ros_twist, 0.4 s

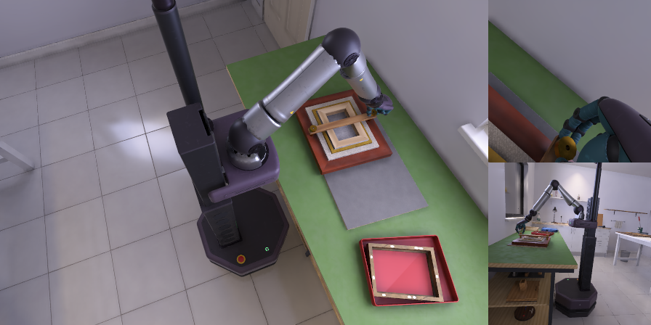R 651 76 917, 0 1 -100, 100 6 0, 22, tips 15 28 124, 25 64 126, 6 65 125, -10 43 56, -22 42 51. Base. Camera -83 -459 1989, 12 43 -90, 94 -35 -4

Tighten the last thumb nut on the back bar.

twist: {linear: {x: 0.000, y: 0.001, z: 0.000}, angular: {x: -0.01, y: 0.01, z: -0.80}}
gripper: {position: 0.007}
thumb: {thumb_x: 0.001, thumb_y: -0.003, thumb_z: 0.002}
index: {index_x: -0.003, index_y: -0.001, index_z: -0.003}
middle: {middle_x: 0.000, middle_y: 0.000, middle_z: 0.000}
ring: {ring_x: 0.000, ring_y: 0.000, ring_z: 0.000}
little: {little_x: 0.000, little_y: 0.000, little_z: 0.000}
cmd_vel: {linear: {x: 0.000, y: 0.000}, angular: {z: 0.000}}
